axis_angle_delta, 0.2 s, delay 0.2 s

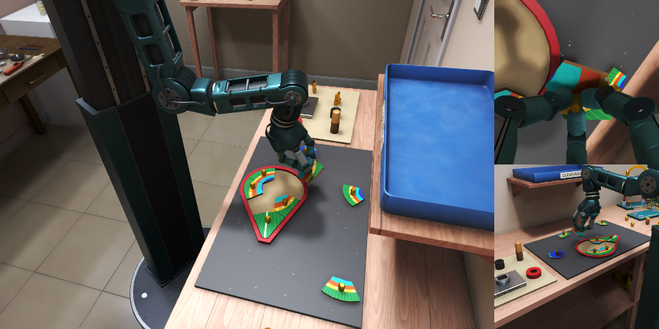R 339 230 98, 32 30 -90, 80 43 43, 9, tips 0 -13 152, 10 6 152, -12 7 152. Base. Camera 763 -339 723, -57 49 -66, 69 72 -6

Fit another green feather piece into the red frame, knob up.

position: -1.2 -3.8 -0.2; rotation: 0.21 0.37 -0.90 30.5; gripper: 0.0; thumb: 0.0 1.1 -0.6; index: -1.5 -0.8 -0.9; middle: 1.5 -0.9 -0.9
